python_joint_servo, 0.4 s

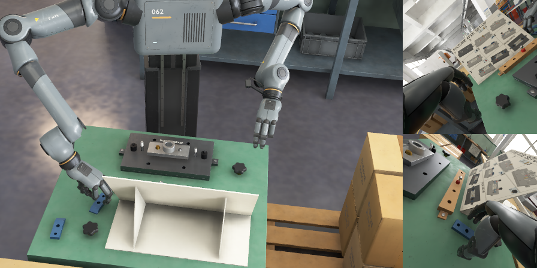R joints 34 82 -67 110 102 -27 -44, 469 -284 42, -1 0 -100, 48 88 0, 68, tips 17 4 123, 27 89 124, 6 89 125, -13 40 67. L joints -52 59 -11 139 -18 -17 55, 351 253 133, 32 -10 -94, -90 29 -34, 58, tips 16 -9 124, 27 -84 125, 6 -84 124, -13 -41 67. Torso joints 756. Base. Camera 1655 -152 1350, -74 12 -67, 12 99 5
right.servo_j([0.594, 1.431, -1.176, 1.914, 1.785, -0.479, -0.775])
right.gripper.move(0.068)
right.move_thumb(0.017, 0.004, 0.123)
right.move_index(0.027, 0.089, 0.124)
right.move_middle(0.006, 0.089, 0.125)
right.move_ring(-0.013, 0.040, 0.067)
left.servo_j([-0.911, 1.034, -0.186, 2.423, -0.317, -0.298, 0.965])
left.gripper.move(0.058)
left.move_thumb(0.016, -0.009, 0.124)
left.move_index(0.027, -0.084, 0.125)
left.move_middle(0.006, -0.084, 0.124)
left.move_ring(-0.013, -0.041, 0.067)
torso.move(0.756)
base.move(0.000, 0.000, 0.000)

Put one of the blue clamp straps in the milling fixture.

right.servo_j([0.579, 1.406, -1.181, 1.888, 1.776, -0.461, -0.795])
right.move_thumb(0.016, 0.005, 0.123)
right.move_index(0.028, 0.089, 0.124)
left.move_thumb(0.017, -0.009, 0.124)
